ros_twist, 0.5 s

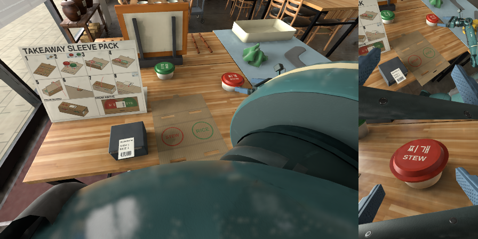R 322 -651 67, 90 -7 -43, -8 -100 0, 110. L 280 71 448, 29 -82 -49, -94 -33 0, 110. Base. Head -39 52. Camera 88 -47 508, 48 -38 -79, -62 -78 0

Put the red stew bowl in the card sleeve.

right_twist: {linear: {x: 0.081, y: -0.013, z: -0.086}, angular: {x: 0.00, y: -0.05, z: -0.01}}
right_gripper: {position: 0.110}
left_twist: {linear: {x: 0.000, y: 0.000, z: 0.000}, angular: {x: 0.00, y: 0.00, z: 0.00}}
left_gripper: {position: 0.110}
cmd_vel: {linear: {x: 0.000, y: 0.000}, angular: {z: 0.000}}
head: {pan: 0.00, tilt: 0.00}
